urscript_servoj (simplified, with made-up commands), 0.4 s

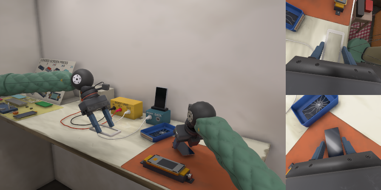R joints 79 22 -71 98 -100 68 2, 799 166 884, 19 57 -80, 95 -31 0, 55. L joints -28 95 41 133 -65 65 -24, 550 342 950, 20 -52 -83, -93 -37 0, 58. Torso joints 463. Camera 234 -439 1297, 51 82 -25, 85 -53 0
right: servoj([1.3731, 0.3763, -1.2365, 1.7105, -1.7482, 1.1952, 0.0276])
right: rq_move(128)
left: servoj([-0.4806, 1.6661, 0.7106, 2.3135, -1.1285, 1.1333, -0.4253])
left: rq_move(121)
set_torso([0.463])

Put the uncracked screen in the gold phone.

right: rq_move(156)
left: rq_move(144)
